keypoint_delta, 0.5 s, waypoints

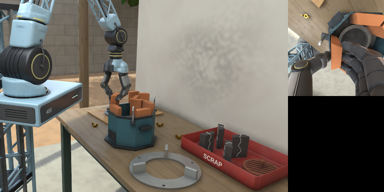R -120 357 1327, 2 100 -5, 97 -3 -23, 20, tips 0 -22 175, 30 20 177, 0 21 178, -30 20 178. Base. Camera 576, 1 26 97, 100 -5 0

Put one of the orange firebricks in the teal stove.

R503537499512498499484500505t500525489i500488496m500485495r500487496 B500500500
